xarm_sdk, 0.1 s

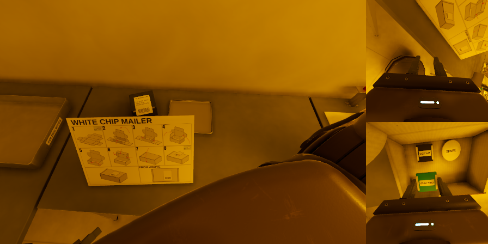R 9 -515 90, 9 -8 -99, -65 -76 0, 53. L 259 208 88, 42 -52 -74, 0 -82 57, 35. Base. Camera 114 -34 748, 49 -26 -83, -47 -88 0
right.set_servo_cartesian([8.9, -515.3, 90.1, 179.9, -7.1, -40.7])
right.set_gripper_position(408)
left.set_servo_cartesian([259.0, 207.6, 87.8, 142.6, -20.4, 14.8])
left.set_gripper_position(270)
base.move(0.0, 0.0, 0.0)

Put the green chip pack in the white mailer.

right.set_servo_cartesian([13.4, -519.0, 42.7, 179.8, -7.2, -40.7])
right.set_gripper_position(380)
left.set_servo_cartesian([258.9, 207.1, 87.9, 142.6, -20.4, 14.8])
base.move(-0.1, -0.1, 0.0)
